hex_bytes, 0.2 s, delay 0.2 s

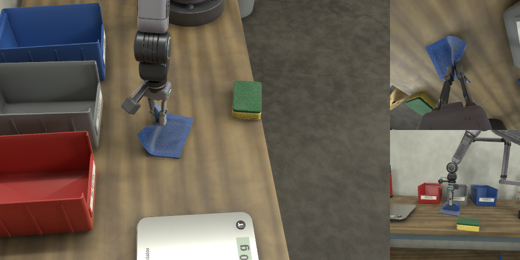R -76 770 661, -1 100 0, -96 -1 26, 5. Camera 827, 0 78 63, 100 0 0

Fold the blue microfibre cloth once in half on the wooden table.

80B75C8A6800800800EFE
